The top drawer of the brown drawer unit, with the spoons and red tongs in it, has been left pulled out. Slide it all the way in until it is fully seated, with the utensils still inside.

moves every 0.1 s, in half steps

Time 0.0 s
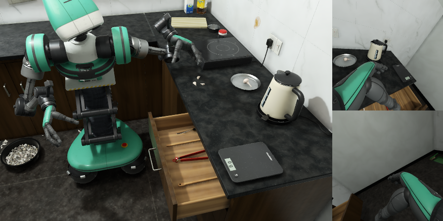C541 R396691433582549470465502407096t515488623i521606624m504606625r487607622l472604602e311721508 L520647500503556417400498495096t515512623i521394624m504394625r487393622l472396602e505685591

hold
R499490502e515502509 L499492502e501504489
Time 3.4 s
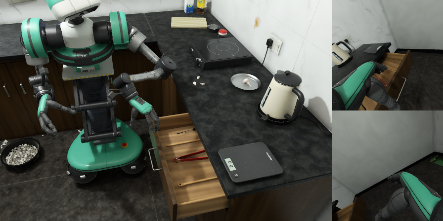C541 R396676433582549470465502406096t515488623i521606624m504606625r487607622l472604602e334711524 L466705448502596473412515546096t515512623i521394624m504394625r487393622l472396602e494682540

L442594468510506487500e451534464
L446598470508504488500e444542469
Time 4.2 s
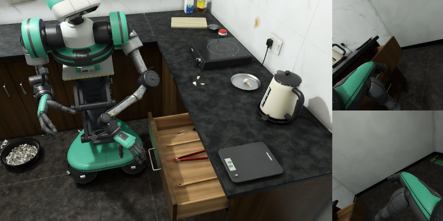C541 R396676433582549470465502406096t515488623i521606624m504606625r487607622l472604602e334712524 L453744439519596479416527547096t515512623i521394624m504394625r487393622l472396602e474694531

L502566490497494492500
L504546495498496495500
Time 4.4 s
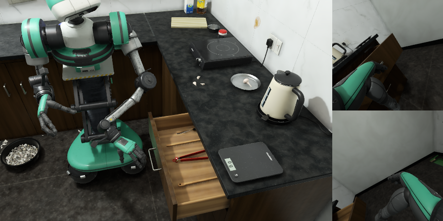C541 R396676433582549470465502406096t515488623i521606624m504606625r487607622l472604602e334712524 L453751437523595479416530545096t515512623i521394624m504394625r487393622l472396602e469695529

L504522497
hold
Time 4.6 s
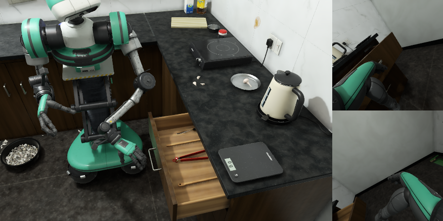C541 R396676433582549470465502406096t515488623i521606624m504606625r487607622l472604602e334712524 L453752437523595479416531545096t515512623i521394624m504394625r487393622l472396602e469695529

hold
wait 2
L513500501
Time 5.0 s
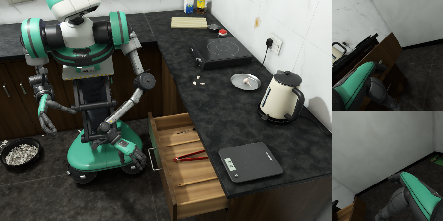C541 R396676433582549470465502406096t515488623i521606624m504606625r487607622l472604602e334712524 L453752437523595478416530545096t515512623i521394624m504394625r487393622l472396602e469695529

L525502503499498497500
L534502503
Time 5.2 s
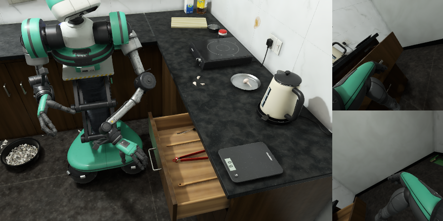C541 R396676433582549470465502406096t515488623i521606624m504606625r487607622l472604602e334712524 L456752438523595478416531545096t515512623i521394624m504394625r487393622l472396602e470695530

L534502503
L535500505500498500500
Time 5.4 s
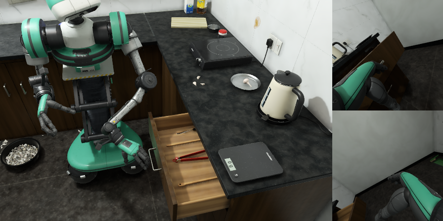C541 R396676433582549470465502406096t515488623i521606624m504606625r487607622l472604602e334712524 L458752438524595478416532544096t515512623i521394624m504394625r487393622l474398603e471695530

L544502510501496498500
L557502511499496497500l497496498
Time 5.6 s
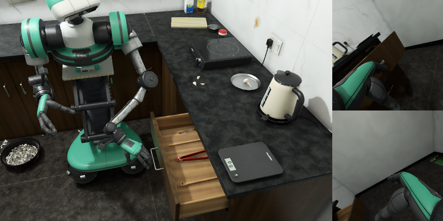C541 R396676433582549470465502406096t515488623i521606624m504606625r487607622l472604602e334712524 L462752438525594479416532544096t515512623i521394624m504394625r488393622l475398603e473695531

L570500515499496497500l496496498e539488521
L585500518499494497500l495495497e546484524
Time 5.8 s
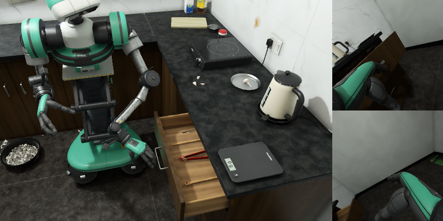C541 R396676433582549470465502406096t515488623i521606624m504606625r487607622l472604602e334712524 L468753439526594478416533543096t515512623i521394624m504394625r488393622l475398603e476694533

L594500520499494497500
L600500523499494497500l494494497
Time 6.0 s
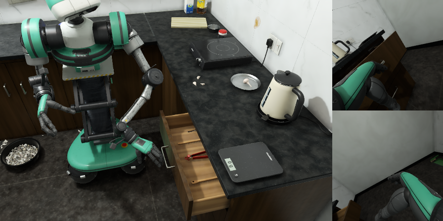C541 R396676433582549470465502406096t515488623i521606624m504606625r487607622l472604602e334712524 L477753441527594479415534541096t515512623i521394624m504394625r488393622l475399604e480693536

L600500523499494497500l494495497
L598498522499492497500l493494497
